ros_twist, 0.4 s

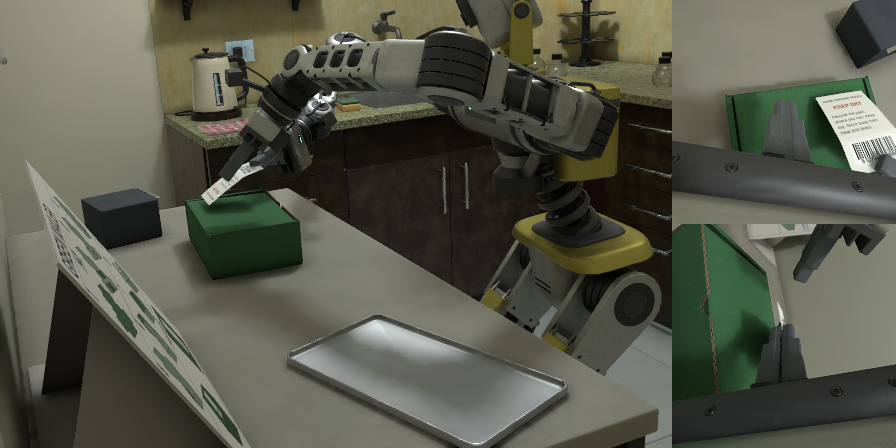R 500 -84 139, 71 67 -20, 26 1 97, 0. L 568 22 157, 64 -21 -74, -31 -95 0, 0. Base. Camera 732 1276 447, -25 -92 -30, -96 28 -7

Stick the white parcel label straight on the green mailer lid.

right_twist: {linear: {x: -0.007, y: 0.057, z: -0.003}, angular: {x: 0.00, y: 0.00, z: 0.00}}
right_gripper: {position: 0.000}
left_twist: {linear: {x: 0.000, y: 0.000, z: 0.000}, angular: {x: 0.00, y: 0.00, z: 0.00}}
left_gripper: {position: 0.000}
cmd_vel: {linear: {x: 0.000, y: 0.000}, angular: {z: 0.000}}
